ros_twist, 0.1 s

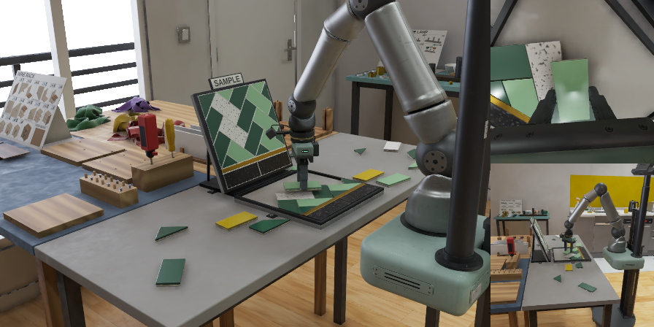R 452 -37 51, 0 -1 -100, 69 -72 1, 50. Base. Camera -408 1140 581, 64 -70 -31, -74 -67 -3

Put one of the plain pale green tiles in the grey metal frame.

twist: {linear: {x: 0.000, y: 0.000, z: 0.000}, angular: {x: 0.00, y: 0.00, z: 0.00}}
gripper: {position: 0.040}
cmd_vel: {linear: {x: -0.009, y: -0.229}, angular: {z: 0.00}}
